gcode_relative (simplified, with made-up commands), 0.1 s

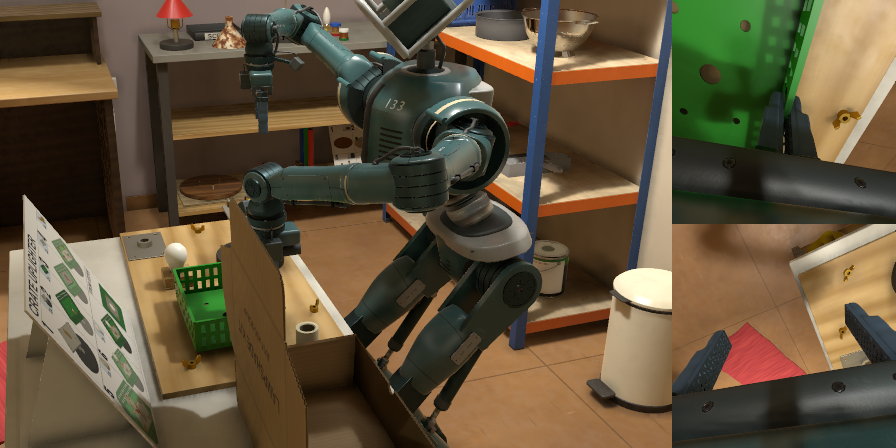R 311 -262 974, 0 0 -100, 20 98 0, 110. L 433 224 801, 0 -1 -100, -100 1 0, 4. Base. Camera 783 1568 1522, -31 -87 -39, -94 34 0

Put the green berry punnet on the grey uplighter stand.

T2 G91 G1 X0.2 Y-0.1 Z15.9 A0.0 B0.0 C0.0 S4.7
